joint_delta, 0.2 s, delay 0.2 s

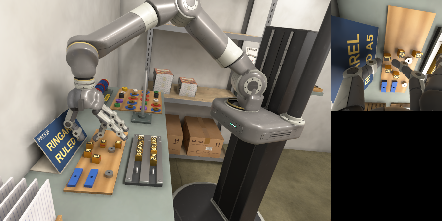R joints 28 48 37 82 -50 73 -168, 683 -36 63, -4 2 -100, -96 29 4, 26, tips 0 -26 176, 30 124 157, 0 23 178, -30 125 157. Torso joints 683. Base. Camera 726 636 463, -40 -83 -39, -91 38 13

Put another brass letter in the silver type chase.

R499508497509499480513501t500500500i500500500m500500500 B500500500
